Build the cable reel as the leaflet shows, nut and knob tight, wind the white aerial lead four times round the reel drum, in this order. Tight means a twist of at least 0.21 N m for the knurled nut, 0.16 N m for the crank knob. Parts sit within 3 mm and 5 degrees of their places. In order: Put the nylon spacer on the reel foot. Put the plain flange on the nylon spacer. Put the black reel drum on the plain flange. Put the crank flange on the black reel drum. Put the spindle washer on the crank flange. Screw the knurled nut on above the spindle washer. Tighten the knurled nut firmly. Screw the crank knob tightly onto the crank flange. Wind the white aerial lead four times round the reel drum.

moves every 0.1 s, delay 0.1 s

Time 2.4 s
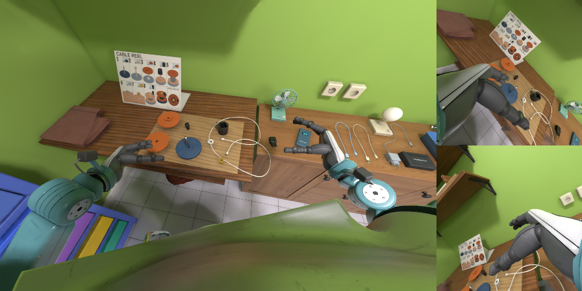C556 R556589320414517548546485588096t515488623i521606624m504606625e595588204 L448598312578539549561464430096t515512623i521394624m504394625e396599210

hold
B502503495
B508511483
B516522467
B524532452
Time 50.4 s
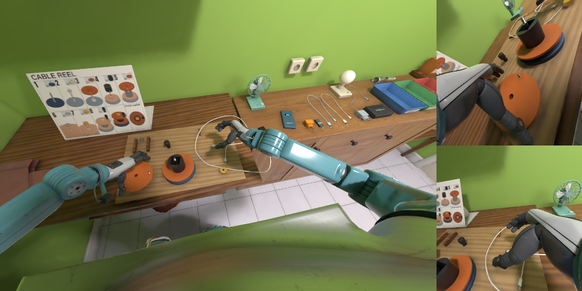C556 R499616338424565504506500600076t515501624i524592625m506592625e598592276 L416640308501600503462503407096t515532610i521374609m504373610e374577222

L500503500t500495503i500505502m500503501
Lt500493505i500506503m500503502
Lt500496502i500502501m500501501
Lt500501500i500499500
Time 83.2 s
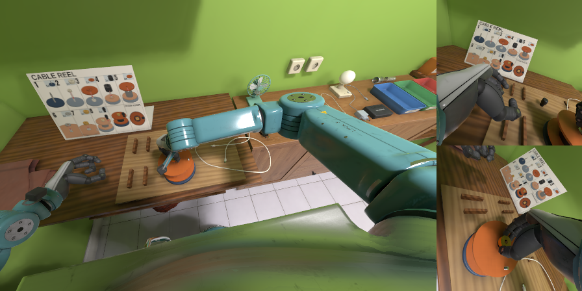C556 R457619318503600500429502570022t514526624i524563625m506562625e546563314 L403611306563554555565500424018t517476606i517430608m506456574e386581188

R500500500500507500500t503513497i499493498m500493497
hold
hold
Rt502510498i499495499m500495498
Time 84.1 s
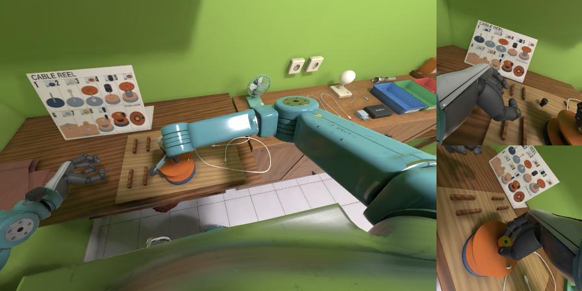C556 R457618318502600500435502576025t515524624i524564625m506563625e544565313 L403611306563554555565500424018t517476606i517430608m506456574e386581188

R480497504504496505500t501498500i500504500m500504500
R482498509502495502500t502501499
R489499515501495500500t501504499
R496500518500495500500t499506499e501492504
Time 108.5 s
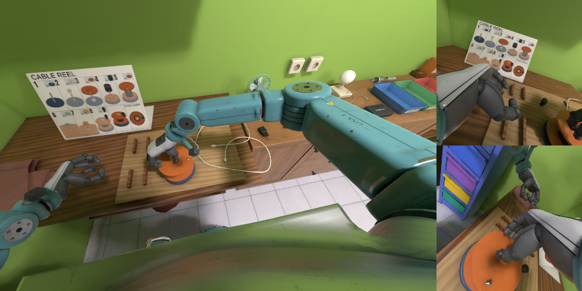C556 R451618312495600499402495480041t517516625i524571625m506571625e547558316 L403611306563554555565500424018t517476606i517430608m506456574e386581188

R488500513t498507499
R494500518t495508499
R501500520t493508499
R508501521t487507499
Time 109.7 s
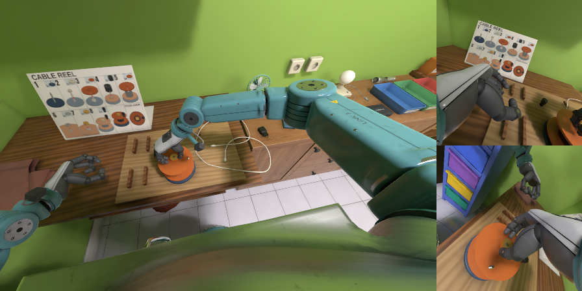C556 R456619317500600500402500481035t506521624i524571625m506571625e549557317 L403611306563554555565500424018t517476606i517430608m506456574e386581188

Rt507500501
Rt513505501
Rt513506501
hold
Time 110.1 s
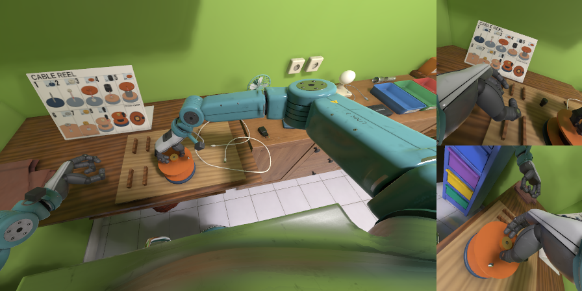C556 R457619317500600500402500481037t510519624i524571625m506571625e549557317 L403611306563554555565500424018t517476606i517430608m506456574e386581188

Rt503505500i500495500m500495500
Rt501505500
Rt501505500i500495500m500495500
R500500500500501500500t501504500i500495500m500495500
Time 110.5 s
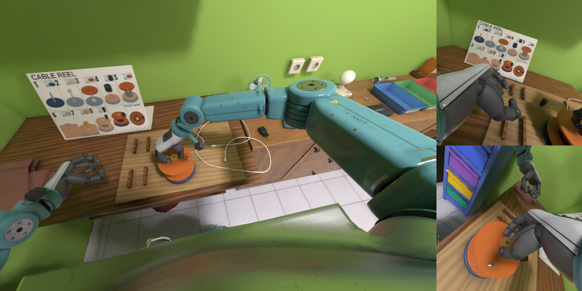C556 R457619317500600500402500481028t515525624i524567625m506567625e549557316 L403611306563554555565500424018t517476606i517430608m506456574e386581188

Rt500499500i500495500m500495500
R499500500500501500500i500495500m500499500
R500500500500501500500i500495500m500500499
R500500500500501500500i500495500
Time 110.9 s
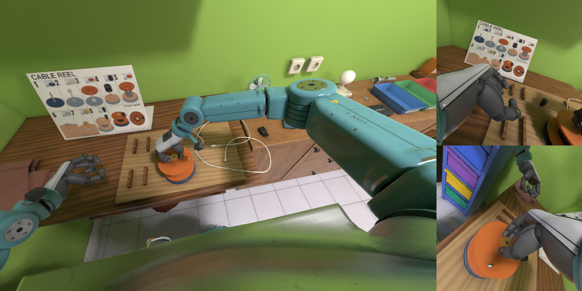C556 R457619317500600500402500482025t515524625i524561625m506565626e550557316 L403611306563554555565500424018t517476606i517430608m506456574e386581188

R500500500500504500500t501506499i499498499m500497499
R500501500500510500500t502516496i498494497m500492497
R501501501500515500500t502525493i497490496m499488496
R501501501500520500500t503526492i498488496m499488495
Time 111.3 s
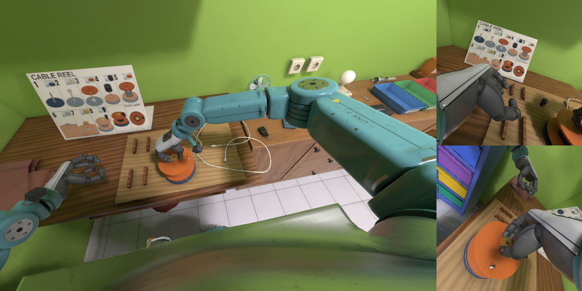C556 R457619317500600500400500492021t515526624i524560625m507564625e550556317 L403611306563554555565500424018t517476606i517430608m506456574e386581188

R500501501500522500500m499487495
R500501501500523499500t502521493i498489496m500488495
R501501501500523500500
R501501501500523500500t502523493i498488496m499487495
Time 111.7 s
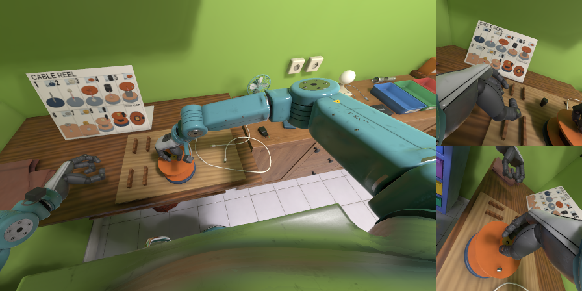C556 R457619317501600500403501523019t515528624i524560625m507564625e551557317 L403611306563554555565500424018t517476606i517430608m506456574e386581188

R501501501500523500500t503526491i498487495m499485494
R501501501500523500500t503527490
R502501501500523500500i497487495m499484493
R502501501500523499500e489507496
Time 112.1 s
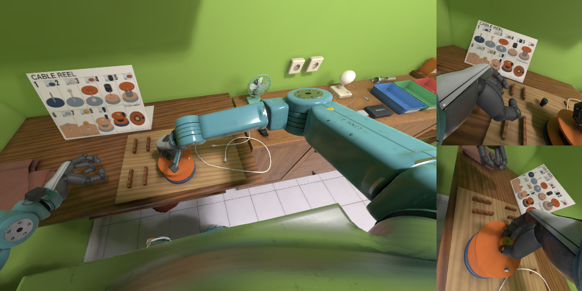C556 R456619318499600500416500554019t514528624i525559625m507564625e550562315 L403611306563554555565500424018t517476606i517430608m506456574e386581188

R502501501500521499500
R502501501500518499500
R502501501500513499500
hold
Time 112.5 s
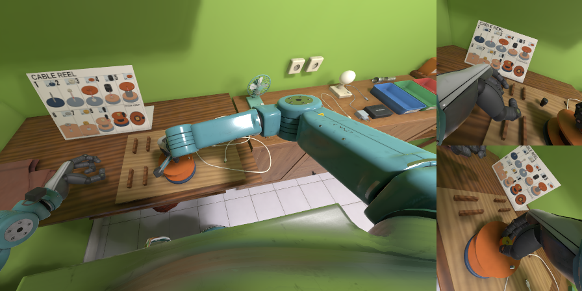C556 R456619318500600500434500575019t515528624i525559625m506564625e546565313 L403611306563554555565500424018t517476606i517430608m506456574e386581188

hold
hold
R501500500500500500500
hold
hold
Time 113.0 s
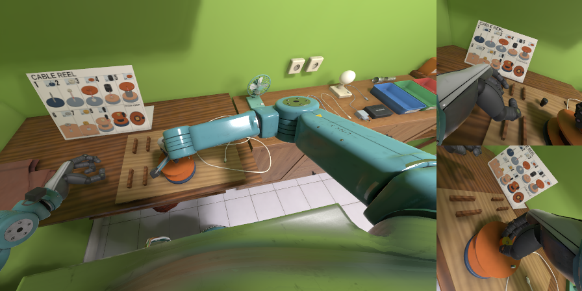C556 R456619318499600501436499577019t514528624i525559625m506564625e545565313 L403611306563554555565500424018t517476606i517430608m506456574e386581188

hold
R500500500500500500500
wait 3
R502500500t502519494i498491497m499488495
R503501500499499499500t501506499i499497499m500496499
Rt500499500i500501500m500501500
R501500500500498499500t500499500i500501500m500501500
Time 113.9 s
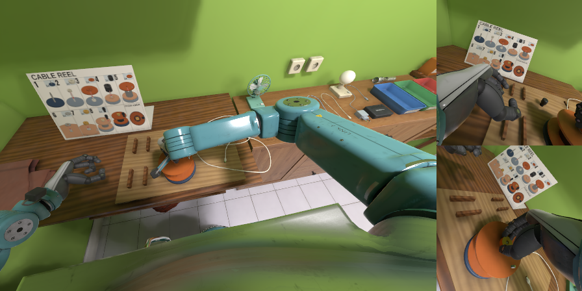C556 R456619318499600501436499577020t514528624i525560625m506564625e545565313 L403611306563554555565500424018t517476606i517430608m506456574e386581188

R493498499502492501500t500498500i500501500m500501500
R484495498503485503500t500498500i500501500m500502500
R480495499502480503500t500495500i500508500m500506500
R482498502501479502500i499509500m500505500
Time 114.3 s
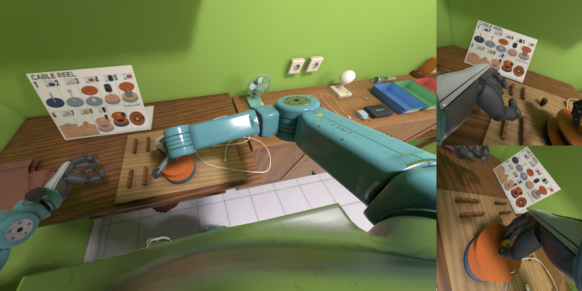C556 R453619317498600502428497569027t514522625i525562626m506567626e544565313 L403611306563554555565500424018t517476606i517430608m506456574e386581188

R486500506500479501500
R491500509500479500500t500500499e499486505
R497500511500479500500t499502500
R502500512500478500500t497504500
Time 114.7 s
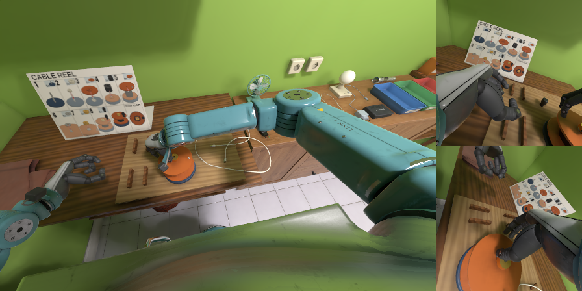C556 R447618319496600502410496544039t518517625i524571626m506571626e543560315 L403611306563554555565500424018t517476606i517430608m506456574e386581188

R508501512500478500500t492505500
R513501511501479500500t491505500
R517501507501479500500t488502500
R519503502501478500500t484497500
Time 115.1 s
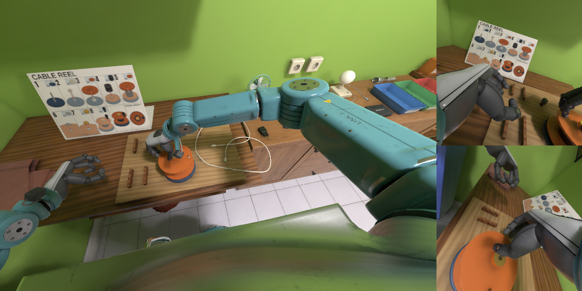C556 R449617321495600500401495515031t528526624i524571626m506571626e546556317 L403611306563554555565500424018t517476606i517430608m506456574e386581189

R517504496501478500500t482492501
R515505492501479499500t481486502
R514507496501486496500t478482502
R512509503501495494500t479479502
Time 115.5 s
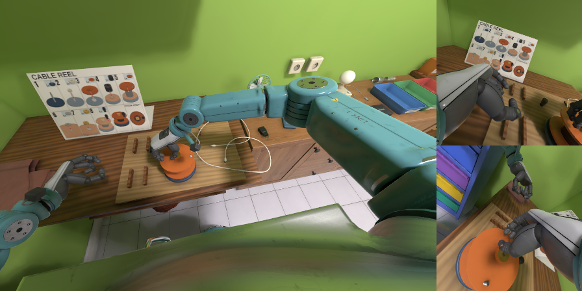C556 R454617317495600499401495485021t521536621i524571626m506571626e550556317 L403611306563554555565500424018t517476606i517430608m506456574e386581188

R510509507501499495500t480475502
Rt483471502
Rt484472500
Rt496490499
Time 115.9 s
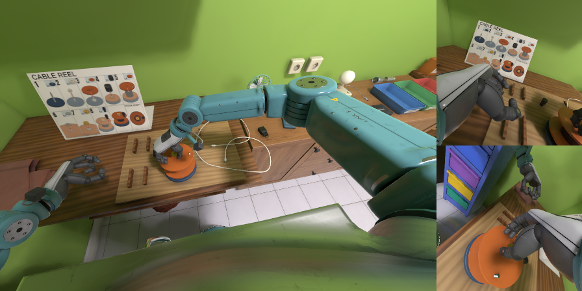C556 R457619317500600501402501480039t507518624i524571626m506571626e549556317 L403611306563554555565500424018t517476606i517430608m506456574e386581188

Rt511508501
Rt514514502
R499500499t511513501
R499500498
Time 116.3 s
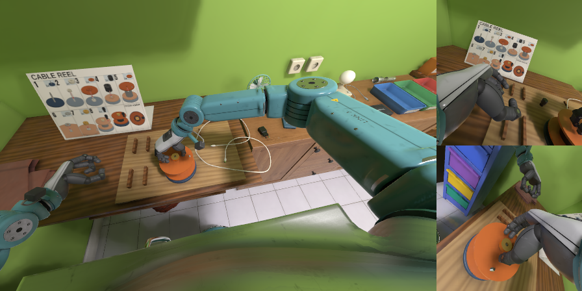C556 R457619317500600500402500480041t510515624i524571626m506571626e549556317 L403611306563554555565500424018t517476606i517430608m506456574e386581188

hold
Rt502503500
hold
Rt502504499
Rt501502500i500494500m500494500
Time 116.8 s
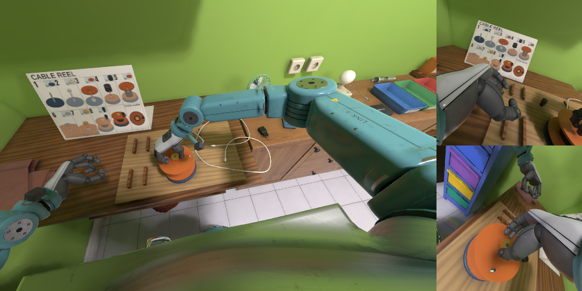C556 R457619317500600500402500480036t515520625i524571626m506571626e549556317 L403611306563554555565500424018t517476606i517430608m506456574e386581188

hold
R499500500500501500500i500494500m500494500
Ri500494500m500494500
R500500500500501500500i500494500m500494500e500496501
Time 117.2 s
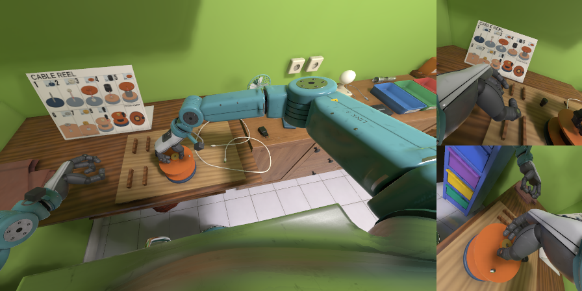C556 R457619317500600500402500481030t515520625i524565626m506565626e549556317 L403611306563554555565500424018t517476606i517430608m506456574e386581188

R500500500500501500500t500502499i500494499m500494499
R500500500500502500500i500494499m500494499
Ri500495500m500499499
R500500500500504500500
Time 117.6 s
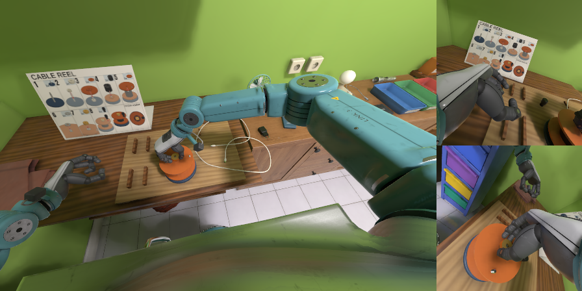C556 R456619317500600500401500483024t515520625i524557625m506560626e549555317 L403611306563554555565500424018t517476606i517430608m506456574e386581188

R500501500500509500500i500496500
R500501500500514500500t500503500i500496500
R500501501500519500500t500510498i499497498m500495498
R501501501500522500500t501516497i498495497m500492497
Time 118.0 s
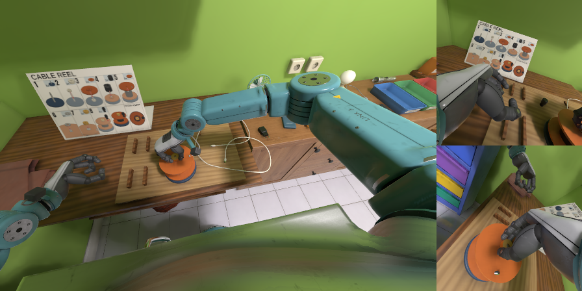C556 R456619317500600500400500498020t515522624i524553625m506561625e550554317 L403611306563554555565500424018t517476606i517430608m506456574e386581188

R501501501500523500500
R501501501500523500500t501515497i499496498m499490496
R501501501500523500500t501516496i499494498m499488495
R501501501500523500500t501519494i498493497m498486494
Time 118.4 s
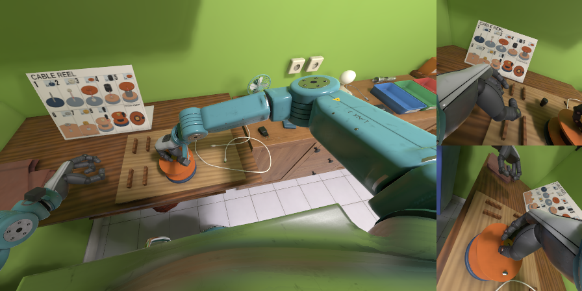C556 R456619317500600500405500530015t516527624i523551624m507562626e551555317 L403611306563554555565500424018t517476606i517430608m506456574e386581188

R502501500500523499500t501521493i498492497m498484493
R502501500500523499500t502523492i498491496m499483492e491508496
R502501500500523499500t502523492i498490495m500482491
R503501500500522500500t501523492m499481491
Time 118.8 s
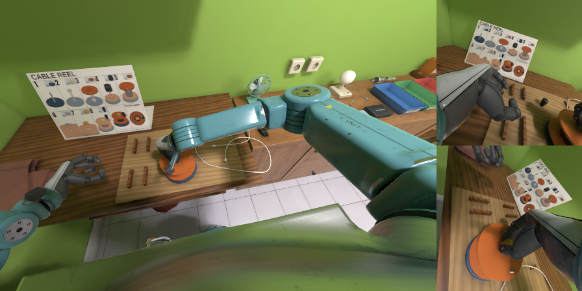C556 R456620317500600500420500560013t516528623i523550624m507562626e548560315 L403611306563554555565500424018t517476606i517430608m506456574e386581188

R503501499500519500500t501526491i497488496m497478490
R503501499499514499500
R503501499
Ri497491496m498476489
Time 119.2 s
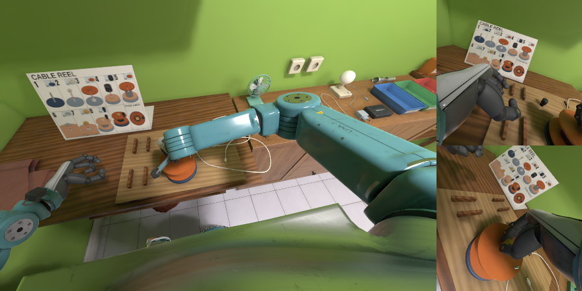C556 R456620317499600500436499577011t515529623i524547624m507563626e545563314 L403611306563554555565500424018t517476606i517430608m506456574e386581188

hold
Ri497495497m498476488
R501500500500500500500i498499499m501475487
hold
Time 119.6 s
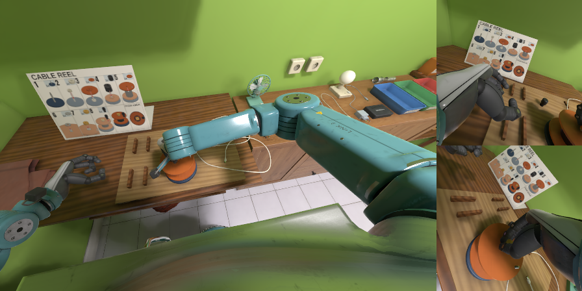C556 R456620317499600500436499577007t517532623i522544622m508563627e544563313 L403611306563554555565500424018t517476606i517430608m506456574e386581188

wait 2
R503500500499500499500t499515495m498483492
R504500500499500498500t500503499i500499500m499496499
R504500501499499498500t500499500i500501500m500501500
R502500501500498499500t500498500i500501500m500501500
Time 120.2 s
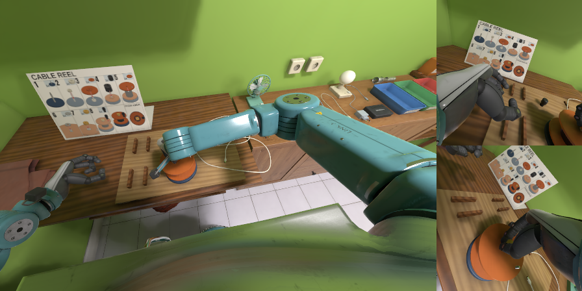C556 R456620317499600500436499577007t517532623i522544622m508563627e544564313 L403611306563554555565500424018t517476606i517430608m506456574e386581188

R494497500502492501500t500498500i500502500m500501499
R485495499503485503500t500497500i500503500m500501499
R481496500502480503500t499493500i501513501m500505499
R482499501501479501500t499490500i501518502m499508499
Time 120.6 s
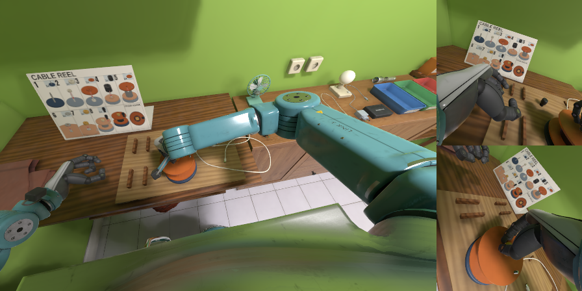C556 R453618317497600503428496569012t517529623i522546622m508565626e544563314 L403611306563554555565500424018t517476606i517430608m506456574e386581188

R487500505500479500500t499493501i501516502m499506499e497488503
R491500508500479500500t499498501i501514502m499502500e499486504
R497500510500479500500t499501501m499500500
R502500509500479500500
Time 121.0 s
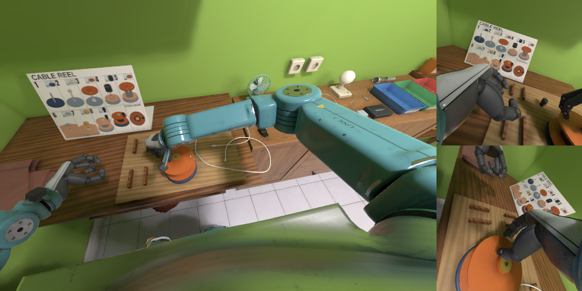C556 R447618319496600503410496544034t516520624i523566625m507572625e543558315 L403611306563554555565500424018t517476606i517430608m506456574e386581188

R507499507499479501500i500502500
R512500504499479500500t499500500
R515500500500479500500
R516501495500479500500t497494501
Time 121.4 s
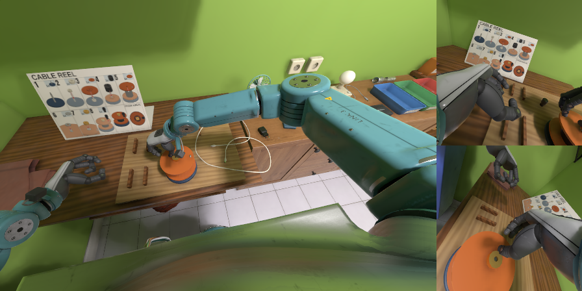C556 R449618322495600501401495515029t517528624i523570625m506572626e546554317 L403611306563554555565500424018t517476606i517430608m506456574e386581188

R516503489500479499500t497489502
R515504486500480498500t497484503
R513507490500487496500t499481503
R509510496500495494500t500486502
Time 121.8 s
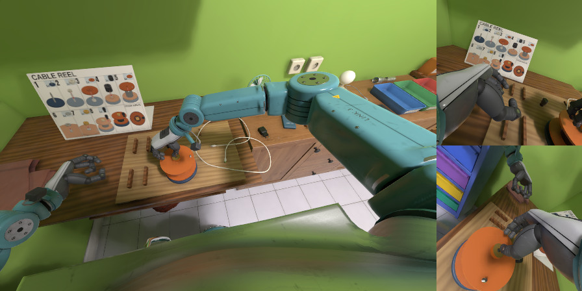C556 R454617318495600500401495485028t514529623i523571625m506572626e549554317 L403611306563554555565500424018t517476606i517430608m506456574e386581188

R508510499t502485502
Rt503483502
R507509500t504481502
Rt505479503
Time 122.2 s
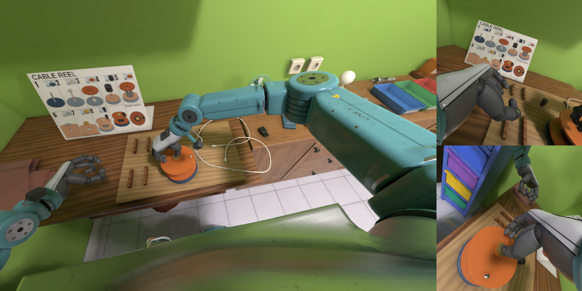C556 R455617317498600501402498480026t512530623i523571625m506572626e549553317 L403611306563554555565500424018t517476606i517430608m506456574e386581188

Rt506475502i500503500m500502500
R504505498t507471502i500505500m500504500
R503501498t507469501
R503497498t508469501e500494501
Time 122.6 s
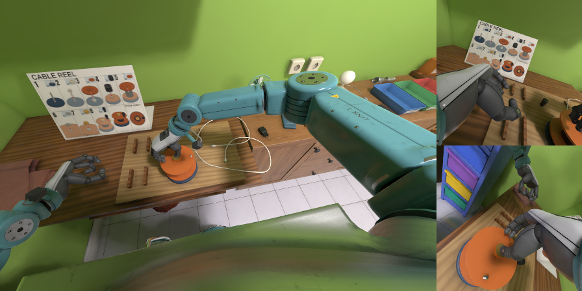C556 R455617317498600501402499480033t513526623i523574625m506574626e548553317 L403611306563554555565500424018t517476606i517430608m506456574e386581188

R505494498t508471500
R510497501t507474499
R512499504t501498500
R508505504500500499500t496516501
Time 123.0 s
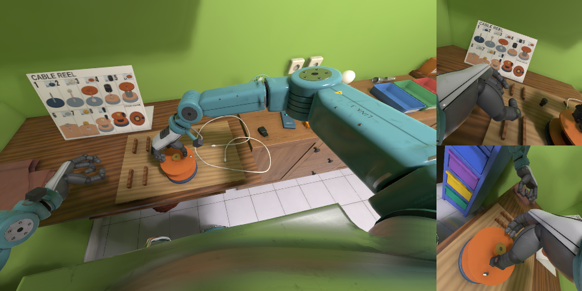C556 R456615318499600500402499480064t520497624i523576625m506576626e549551318 L403611306563554555565500424018t517476606i517430608m506456574e386581188

R503509501t495520501
R501511500
R501510500
R500507500
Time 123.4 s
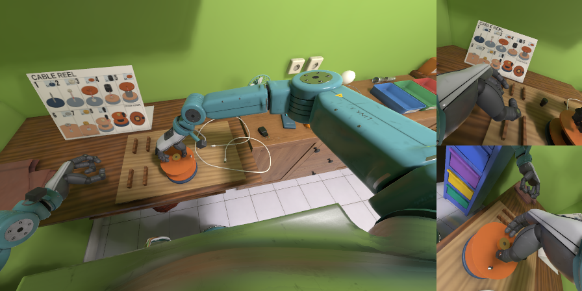C556 R458619318500600500402500480044t515516625i523576625m506576626e550553317 L403611306563554555565500424018t517476606i517430608m506456574e386581188

R500503500
Rt500501500
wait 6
R500500502
hold
